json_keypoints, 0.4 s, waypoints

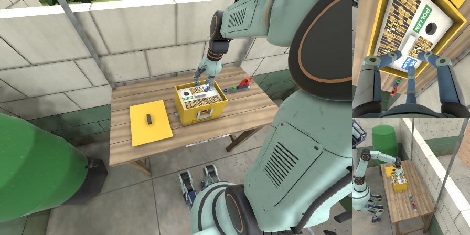R 455 -54 196, 8 4 -100, 100 1 8, 37, tips 0 -32 146, 20 12 147, -20 12 147. Base. Camera 51 193 602, 52 -14 -84, -25 -97 0
{"arm": {"points": [445.9, -58.7, 315.2, 426.6, -54.0, 193.4, 483.5, -53.2, 197.8], "thumb": [0.0, -32.3, 146.5], "index": [20.2, 12.2, 146.9], "middle": [-20.5, 12.0, 146.8]}, "base": [0.0, 0.0, 0.000]}

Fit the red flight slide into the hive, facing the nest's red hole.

{"arm": {"points": [431.6, -127.3, 330.4, 450.2, -135.7, 211.2, 479.0, -135.1, 219.4], "thumb": [0.0, -23.7, 145.5], "index": [16.1, 9.2, 145.3], "middle": [-15.9, 9.0, 145.4]}, "base": [0.1, 0.2, 0.000]}
